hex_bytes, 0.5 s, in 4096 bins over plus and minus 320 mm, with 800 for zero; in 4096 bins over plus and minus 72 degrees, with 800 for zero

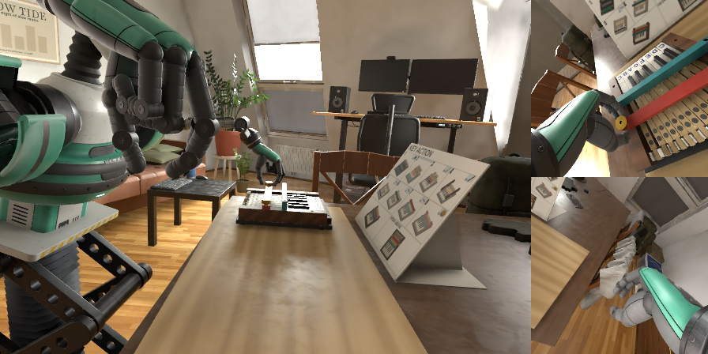R -88 49 290, 1 100 0, 99 -1 -14, 22, tips 15 28 124, 24 65 125, 6 65 125, -10 40 66, -22 39 59. L 25 261 1201, -1 100 -1, -100 -1 2, 30, tips 15 -24 124, 24 -69 125, 7 -70 125, -10 -40 66, -21 -39 59. Base. Camera 352, 1 20 98, 100 -5 0

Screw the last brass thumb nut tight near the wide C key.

800800800800800800C538008008008008008008008008008008008008008008008018027FE805804369AEE800800800800800800800800800800800800800800800800800800
